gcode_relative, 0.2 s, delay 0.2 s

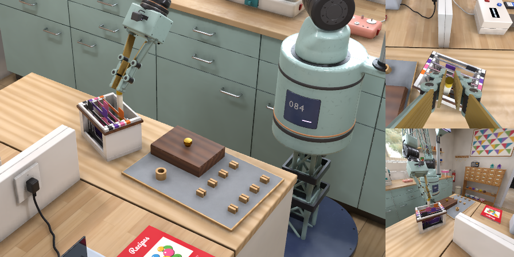R 559 -433 204, 63 -9 -77, -14 -99 0, 16. Base. Camera 1880 652 1210, -70 -43 -57, -54 84 2

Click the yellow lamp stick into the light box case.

G91 G1 X0.0 Y-0.1 Z-12.9 A0.0 B0.0 C0.0 S0.0
